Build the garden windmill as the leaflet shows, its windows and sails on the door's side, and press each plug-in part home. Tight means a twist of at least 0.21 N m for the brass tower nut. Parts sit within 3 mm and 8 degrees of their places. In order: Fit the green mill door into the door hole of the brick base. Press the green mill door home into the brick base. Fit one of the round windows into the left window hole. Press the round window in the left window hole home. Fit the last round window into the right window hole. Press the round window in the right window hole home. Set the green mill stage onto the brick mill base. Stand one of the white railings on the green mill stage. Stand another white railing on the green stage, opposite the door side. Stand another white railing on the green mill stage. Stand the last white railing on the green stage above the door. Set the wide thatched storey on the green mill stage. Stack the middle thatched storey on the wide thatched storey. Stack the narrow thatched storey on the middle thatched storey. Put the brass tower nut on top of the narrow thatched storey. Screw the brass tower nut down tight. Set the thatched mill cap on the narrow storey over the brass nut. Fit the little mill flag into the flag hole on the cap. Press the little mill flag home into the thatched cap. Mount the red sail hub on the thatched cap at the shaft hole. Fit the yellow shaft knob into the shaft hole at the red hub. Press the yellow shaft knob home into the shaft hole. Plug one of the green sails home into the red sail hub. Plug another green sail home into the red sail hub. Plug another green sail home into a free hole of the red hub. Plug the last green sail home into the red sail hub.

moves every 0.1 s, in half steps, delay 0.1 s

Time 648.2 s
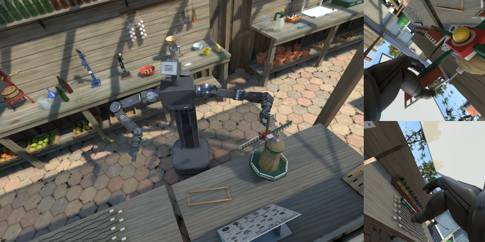C547 R381772427476566429521432430067t513499605i520579605m505579605r491534555l482533550e337738529 L613728448533499406593488533050t513491604i519430605m506429606r491464547l482465543e587756553

L502516504
L502516504
L502516504
L503520503
L505524502
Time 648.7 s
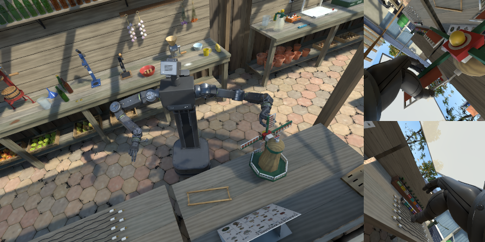C547 R381773427477566429520432430067t513499605i520579605m505579605r491534555l482533550e338738529 L613730449533498406593488533049t510491604i519430605m504429606r491464547l482465543e586758554

L507528501
hold
Lt513452481m501525493
Lt511452481i499527494m501525492
hold
hold
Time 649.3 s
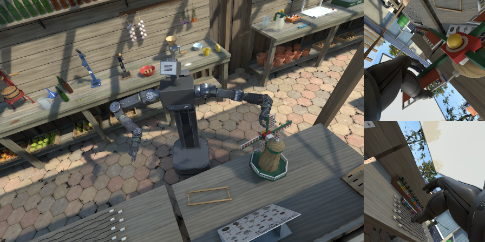C547 R380773427477566429520432430067t513499605i520579605m505579605r491534555l482533550e338739529 L613732449534498406593488534049t505491604i518430605m505429606r491464547l482465543e586759554

L503508501504500498500t506476496i500513498m500513497
L500500500505500496500t501500500i501500500m500501500
L492500497508500488500
L481500493510500478500
L466500487516500462500t510484500i501503500m500503499r500502508l501502507
L451502483523500448500t510476499i501506500m500506499r500502506l501502505
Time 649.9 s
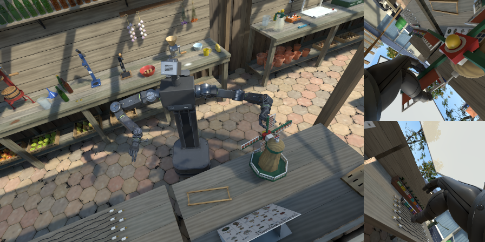C547 R381772427476566429521432430067t513499605i520579605m505579605r491534555l482533550e338739529 L612733448534499406593482533053t503495603i518429605m505429606r491464547l482465543e586758554

L443510480527500438500t508471496i500510499m500510498r500500502l500500502
L441516481528502435500t505474496i500511499m500511498r500500498l500500498
L451518483523502444500t504475496i499512499m500512498r500500498
L462516489518502457500t504475496r500500498l501499498
L478510495510500474500r500499498l501499498
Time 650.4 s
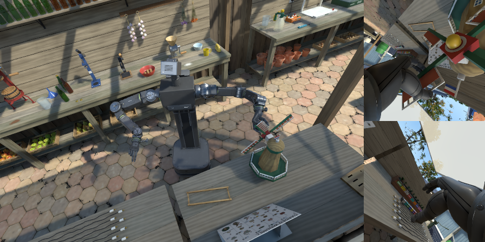C547 R381772427476566429521432430067t513499605i520579605m505579605r491534555l482533550e338739529 L601735443534502406577441526050t507491604i520428605m506428605r492466551l482467546e589749555

L488504499
hold
Lt503475496r500499498l500499499
hold
hold
Lt501487499i500506500m500506499
